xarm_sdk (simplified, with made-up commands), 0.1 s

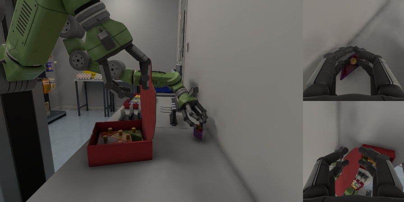R 541 -210 1029, 37 38 -85, -80 -33 -50, 24, tips 18 -20 146, 18 20 147, -18 20 147, -18 -20 146. L 732 120 832, 51 -55 -65, -73 -68 0, 0, tips 18 5 146, 18 -7 146, -18 -14 146, -18 14 146. Base. Camera 654 -579 1083, -19 96 -23, 98 20 1
right.set_servo_cartesian([541.3, -209.7, 1028.8, -149.6, 10.2, -61.6])
right.set_gripper_position(160)
right.move_thumb(18.4, -19.8, 146.3)
right.move_index(18.4, 20.0, 146.7)
right.move_middle(-18.4, 20.5, 146.5)
right.move_ring(-18.4, -20.3, 146.5)
left.set_servo_cartesian([732.2, 120.3, 832.2, -179.9, -49.1, -47.3])
left.set_gripper_position(0)
left.move_thumb(18.4, 5.4, 146.1)
left.move_index(18.4, -7.2, 146.0)
left.move_middle(-18.4, -14.1, 146.1)
left.move_ring(-18.4, 14.2, 146.0)
base.move(0.0, 0.0, 0.0)

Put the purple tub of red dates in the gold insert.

right.set_servo_cartesian([540.6, -209.9, 1029.0, -149.5, 10.2, -61.6])
right.set_gripper_position(161)
right.move_index(18.4, 19.9, 145.9)
right.move_middle(-18.4, 20.6, 147.1)
right.move_ring(-18.4, -20.4, 146.4)
left.set_servo_cartesian([697.1, 104.5, 845.3, -180.0, -49.1, -47.8])
left.move_thumb(18.4, 3.6, 145.3)
left.move_index(18.4, -3.2, 145.0)
left.move_middle(-18.4, -10.5, 145.2)
left.move_ring(-18.4, 9.6, 145.2)
